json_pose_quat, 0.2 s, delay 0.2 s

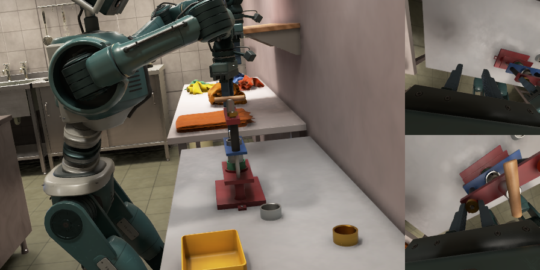R 383 69 265, 0 0 -100, -34 -94 0, 26. L 436 292 366, 0 0 -100, 0 -100 0, 42. Base. Camera 320 -1334 496, -2 97 -22, 99 -1 -11
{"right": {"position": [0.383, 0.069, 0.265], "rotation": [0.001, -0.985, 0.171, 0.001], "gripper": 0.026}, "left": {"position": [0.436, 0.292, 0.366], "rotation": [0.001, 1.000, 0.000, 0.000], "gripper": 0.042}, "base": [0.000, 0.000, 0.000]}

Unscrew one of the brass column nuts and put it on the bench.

{"right": {"position": [0.385, 0.068, 0.270], "rotation": [-0.003, -0.962, -0.272, -0.001], "gripper": 0.000}, "left": {"position": [0.435, 0.292, 0.366], "rotation": [0.000, 1.000, 0.000, 0.000]}}
